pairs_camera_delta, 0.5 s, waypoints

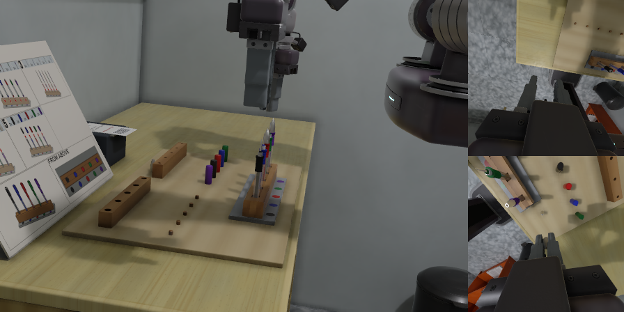R 76 -112 1272, -10 96 26, -86 -21 46, 10. L 31 -79 761, -8 96 25, 17 -24 96, 34. Base. Camera 369, 9 -96 -25

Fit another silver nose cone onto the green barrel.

R: position x=+0 y=+7 z=-113 rotation rx=+1.6 ry=-18.5 rz=-5.4 grip=-10 | L: position x=+0 y=+0 z=-1 rotation rx=+0.1 ry=+0.0 rz=+0.0 | base forward=+0 left=+0 turn_left=+0.0
